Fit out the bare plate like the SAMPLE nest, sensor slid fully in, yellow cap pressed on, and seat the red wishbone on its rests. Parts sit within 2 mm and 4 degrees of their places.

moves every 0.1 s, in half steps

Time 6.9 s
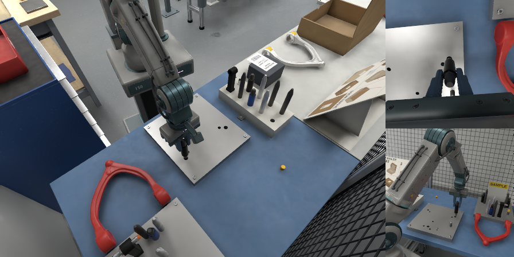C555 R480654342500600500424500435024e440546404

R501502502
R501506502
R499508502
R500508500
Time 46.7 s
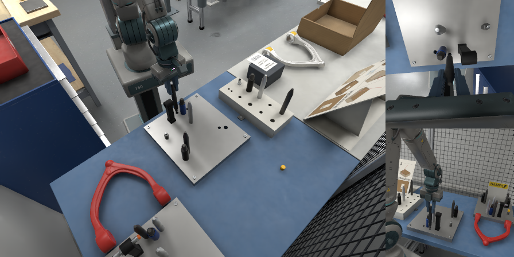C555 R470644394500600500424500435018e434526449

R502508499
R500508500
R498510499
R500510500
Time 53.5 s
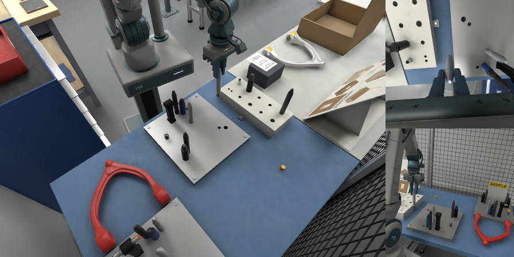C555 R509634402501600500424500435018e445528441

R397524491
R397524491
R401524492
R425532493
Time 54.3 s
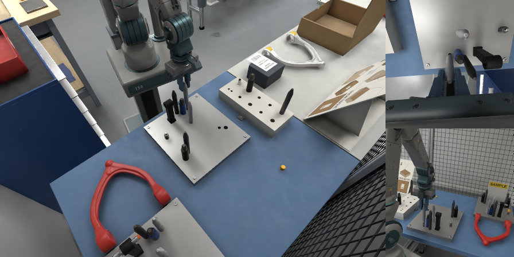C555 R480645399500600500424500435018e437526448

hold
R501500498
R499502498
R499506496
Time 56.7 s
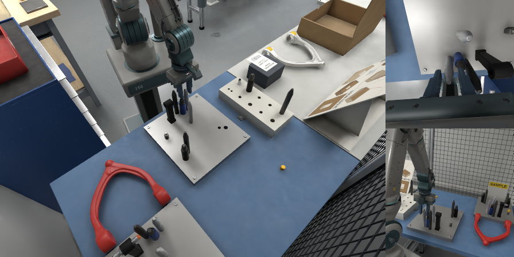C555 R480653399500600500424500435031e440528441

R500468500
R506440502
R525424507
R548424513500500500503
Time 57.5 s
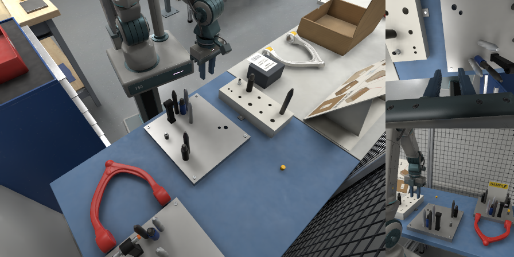C555 R504634405500600500424500435031e441527446

R604500528
R604500528
R603500525
R603502525
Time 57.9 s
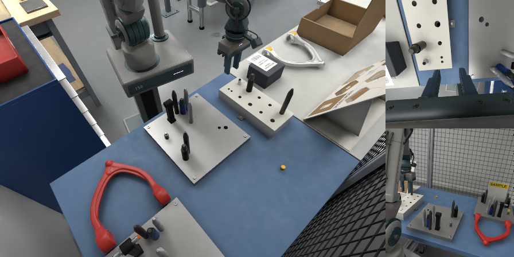C555 R526635411499600500424499435035e453531438

R601510525
R595524525501500498503
R572556519
R543582509e556540467
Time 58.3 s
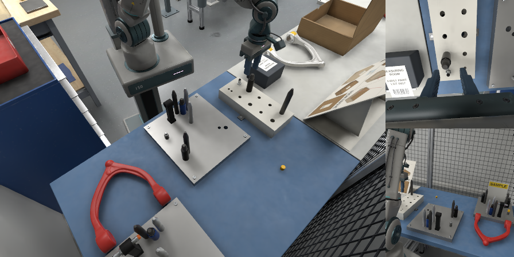C555 R544643415499600500424500435038e468539432

R518582503e541534472
R504566501
R498536501
R498512499
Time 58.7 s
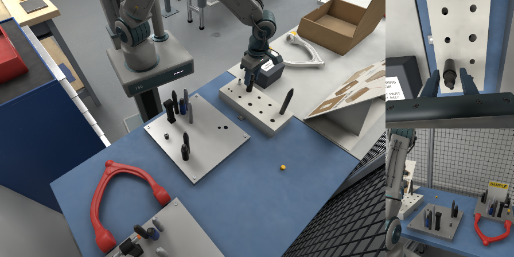C555 R546655416500600500424500435038e475545428

hold
hold
R500498500
R499496502500500500462
hold
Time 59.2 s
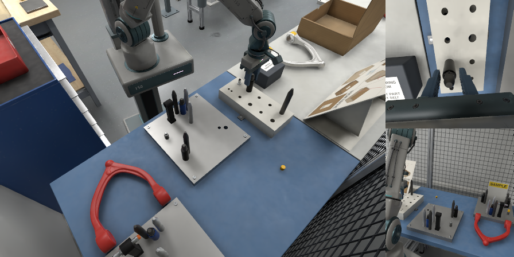C555 R546655416500600500424500435035e475545428

hold
hold
R500494500
R500468500
R499438498
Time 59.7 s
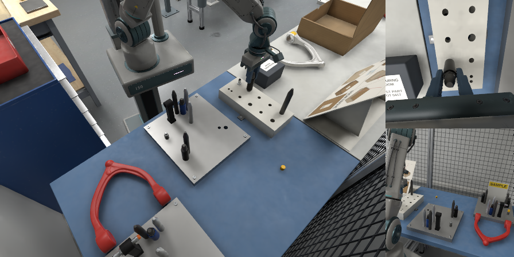C555 R546652416500600500424500435024e474544428

R492414492
R485412479
R469442452
R451484427
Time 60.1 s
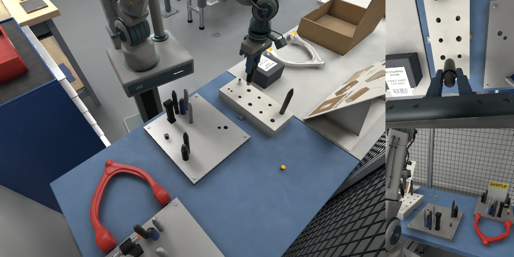C555 R541636408500600500424500435024e466538431

R444516415
R444530415
R444536415
R444536417
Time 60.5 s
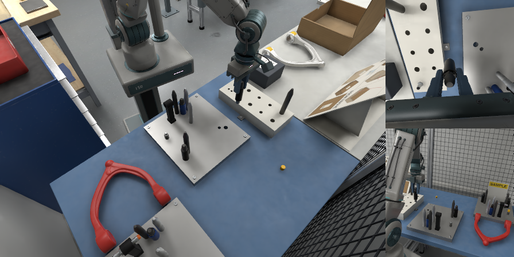C555 R529643390500600500424500435024e461539424

R444536417
R447536420
R460540440
R475540462e497520466
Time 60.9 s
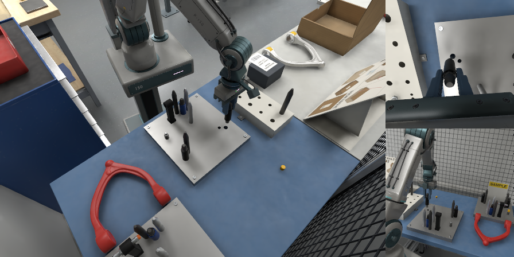C555 R519652375500600500424500435024e458543416

R490524485
hold
hold
hold
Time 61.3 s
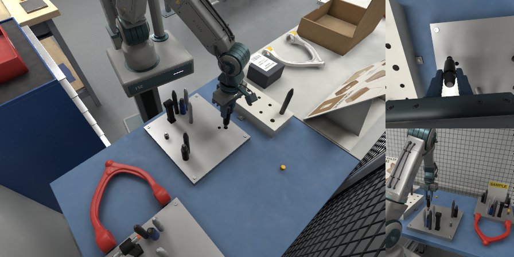C555 R518654374500600500424500435024e458544414

R500498500
R500500500
R501504498
R501506498
R500508500
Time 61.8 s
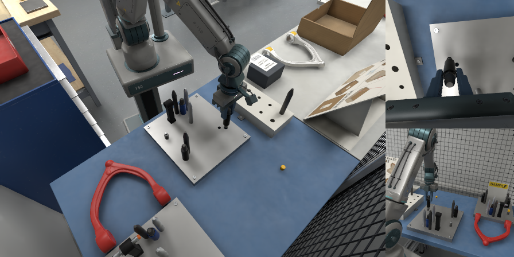C555 R518655374500600500424500435024e459545413

R499508502
R500508500
R500508500
R500510500
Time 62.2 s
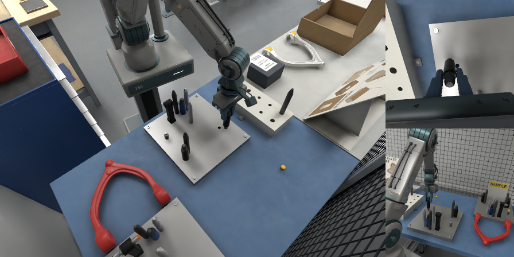C555 R518657374500600500424500435024e459546412

R500510500
R500508500
R500508500
R500508500
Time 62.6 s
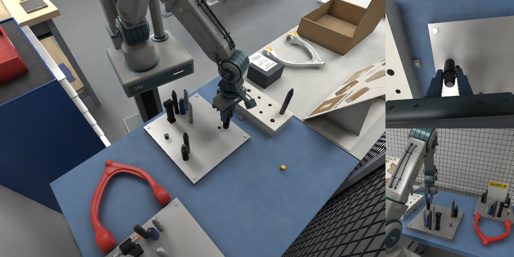C555 R518660374500600500424500435024e460547411

R500508500
R500508500
R500506500
hold
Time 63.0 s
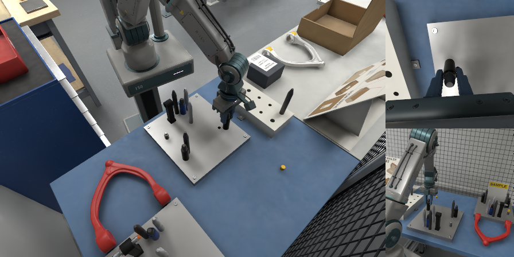C555 R518662374500600500424500435024e461547411

hold
R500498500
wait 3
R500500500500500500512
hold
hold
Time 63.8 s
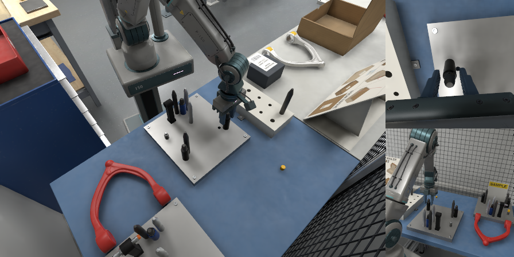C555 R518662374500600500424500435036e461547411

hold
R500488500
R500460500
R506432502
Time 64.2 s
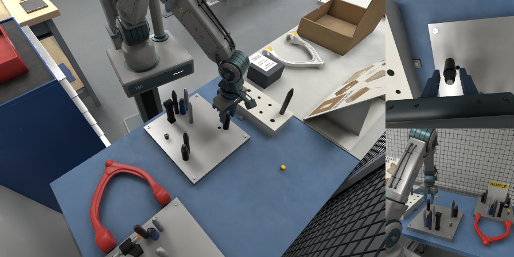C555 R518658374500600500424500435036e460546412

R521412506
R545412510
R573428515
R592448518500500500497
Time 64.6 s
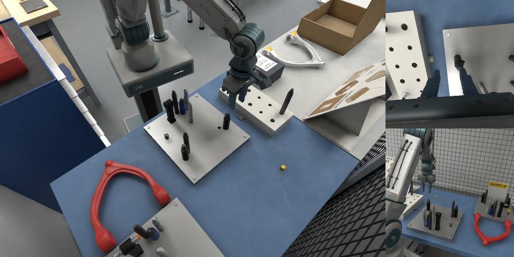C555 R528640376500600500424500435036e461543417

R601460519
R603464519
R603464519
R603466519
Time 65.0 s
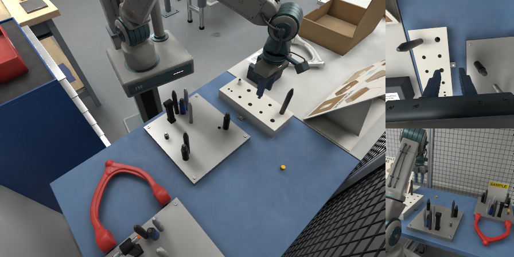C555 R547633379500600500424500435033e474550417

R603472519
R595494517500502500497
R573540513500502500497
R545574508
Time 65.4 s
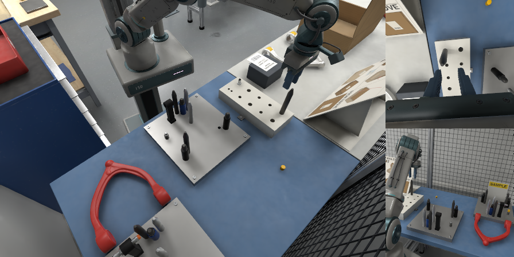C555 R570632384499600500423499436030e489563417

R520578503
R504560501
R500530500
hold
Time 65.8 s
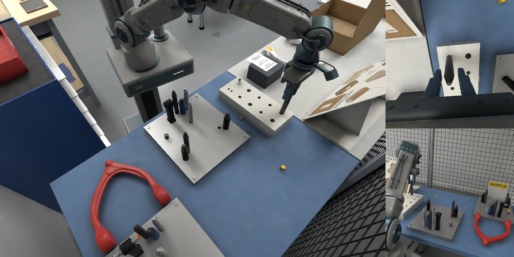C555 R572644384499600500423499436030e493568416

hold
hold
R498500499
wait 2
R499498502500500500470
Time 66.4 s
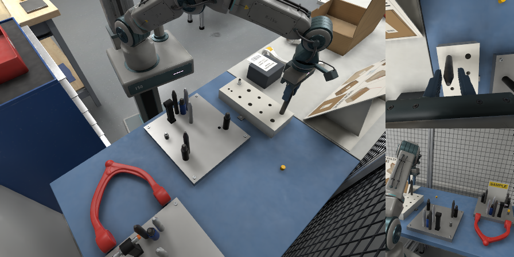C555 R572644384500600500423499436030e492568416

hold
hold
hold
R500498500
R500476500
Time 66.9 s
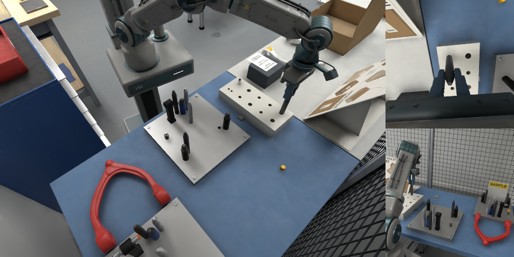C555 R572644384499600500423499436018e492568416

R498446499
R490418499
R478406496e475470502
R453416492e453452498
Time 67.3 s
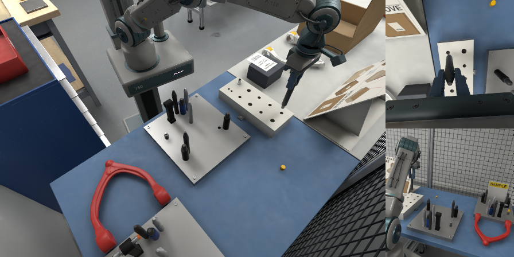C555 R570629384500600500423499436018e489563417

R427436487501498498500e434436501
R409460486
R401474484
R399482481
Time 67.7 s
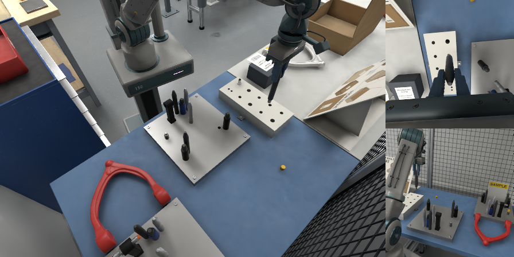C555 R555620381501600500424500435018e473549418

R399482481
R399482483
R397484483
R399490481
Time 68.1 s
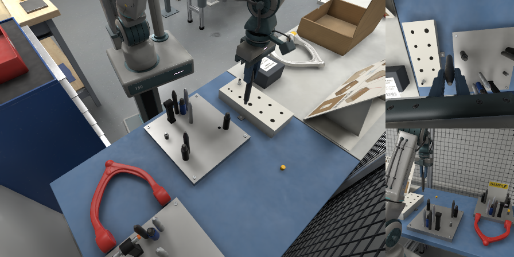C555 R533617377501600500424501435018e457538423

R401498482
R421530485
R445566489
R472590495
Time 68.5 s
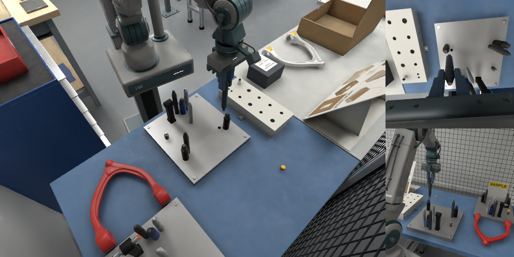C555 R513623374501600500424501435018e449534426

R492598500
R500586500
R502568501
R500538500
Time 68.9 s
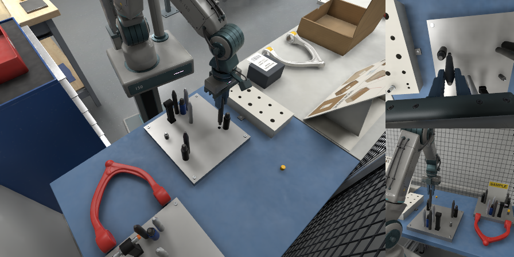C555 R512640373500600500424500435018e452538420

R498512501
hold
hold
hold
R501500498
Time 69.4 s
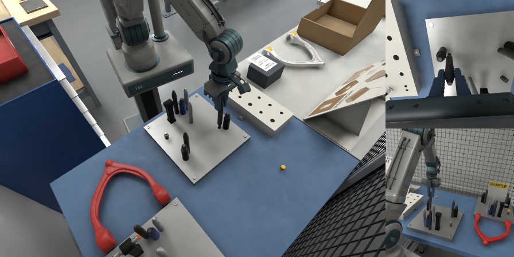C555 R512644374500600500424500435018e453539420

R500504500
R498508499
R498508499
R500508500
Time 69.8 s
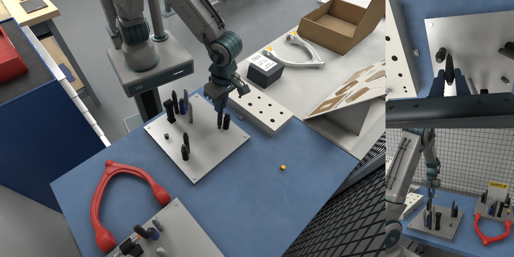C555 R511646373500600500424500435018e453539419

R500508500
R500508500
R500508500
R500508500
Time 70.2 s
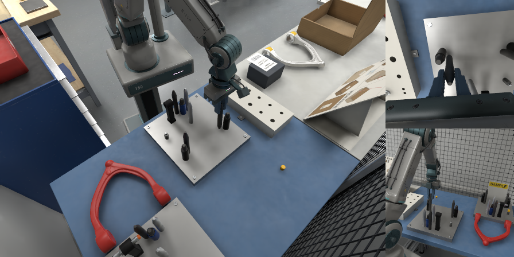C555 R512647373500600500424501435018e454540418

R500508500
R500508500
R500508500
R500508500
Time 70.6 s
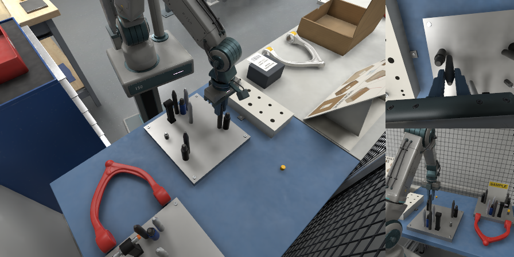C555 R512650373500600500424501435018e454541417

R500508500
R500504500
hold
hold
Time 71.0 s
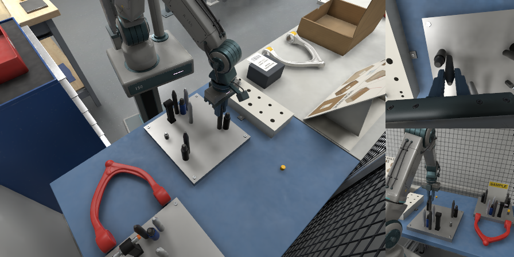C555 R512651373500600500424500435018e455541417

hold
R500502500500500500513
hold
hold
hold
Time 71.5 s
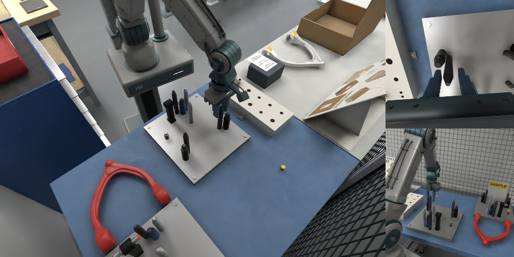C555 R512651373500600500424500435031e455541417

R498488501
R499460502
R502438507500498500500
R507436519501492504500
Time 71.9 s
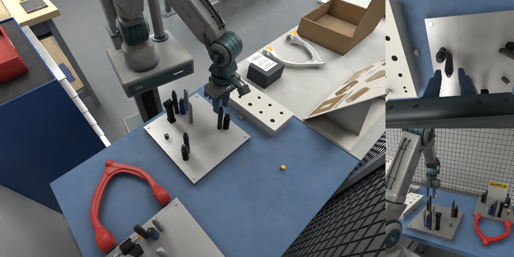C555 R512644374500600500424500435031e453539420

R511448528502484509500
R513470530500476515500
R511490528502472517500
R513502530501470519500
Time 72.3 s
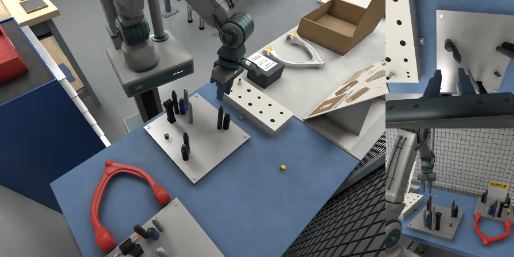C555 R514636379493600500434495425031e455537423

R512508534501470519500e522510494
R513510539502468517500
R514512539502468517500
R516512540501470519500
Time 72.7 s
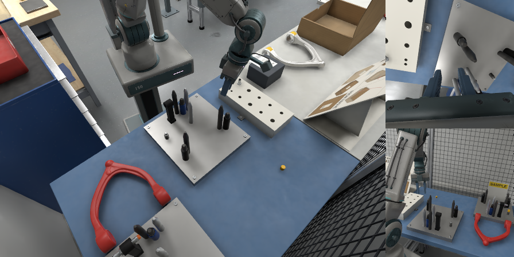C555 R517638388478597497457488410031e460540423

R516512540501470519500
R517512538501468519500
R515512537502468517500
R517512538502470517500
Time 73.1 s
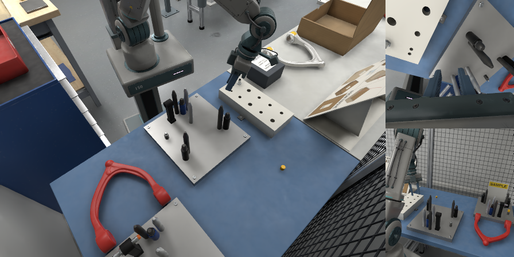C555 R521641396466594492481484403031e467543423

R517512538501470519500
R517512536501470519500
R517512536502470517500
R517512538502468517500
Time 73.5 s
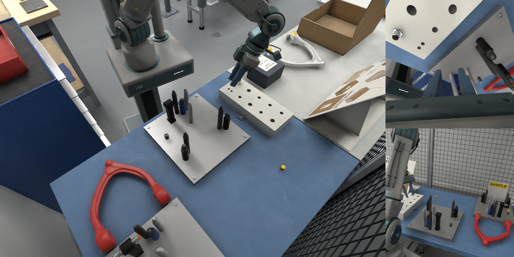C555 R525644404456588484506485401031e475547425

R517512538501468519500
R517512536501470519500
R517512536502470517500
R517510536502468517500
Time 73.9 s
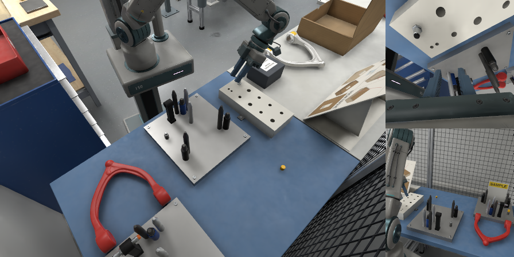C555 R528646411450583475528488405031e484551428

R519510538502468517500
R519512536500470516500
R518514534499470518500
R516514531501470519500
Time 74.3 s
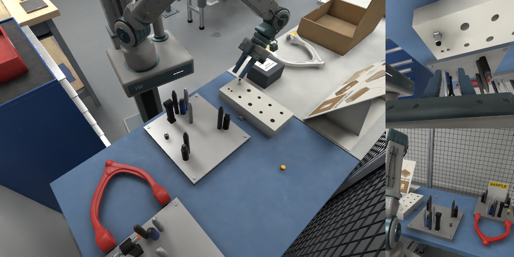C555 R532649420447575461553494415031e491556432

R515520529502472515500
R511530522501482511500
R507532514500492506500
R503520505e510516494
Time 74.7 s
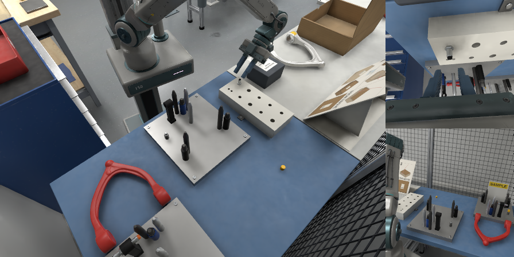C555 R535654425446571455565500424031e498561434

hold
hold
hold
R502516499
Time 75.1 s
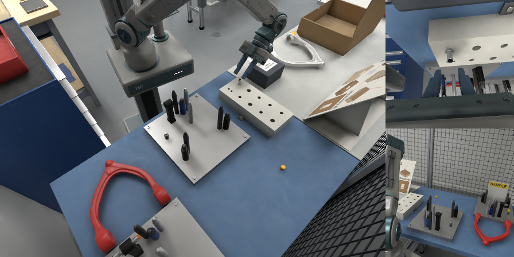C555 R535655425446571454565500424031e498562434

R501530496
R501536496
R501530498
R501518498
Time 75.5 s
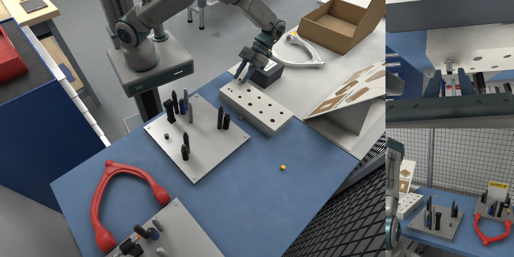C555 R535662424446571454565501424031e500566433

hold
hold
R499498502500500500469
hold
